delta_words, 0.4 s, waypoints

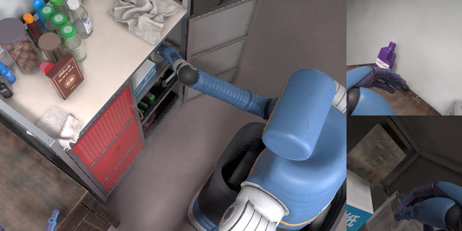R -42 1399 913, -25 85 47, -39 -53 75, 0, tips 19 61 141, 25 78 145, 6 75 145, -9 29 61. L -362 916 111, -33 34 88, 94 3 34, 116, tips 15 27 139, 23 -111 142, 6 -111 142, -11 -111 137. Camera 2085, 0 91 40, 100 0 0

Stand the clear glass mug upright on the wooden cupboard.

R left 4 near 23 cw 22 close 1t503519492i499491499m500491498r500500500 L tipaway 0
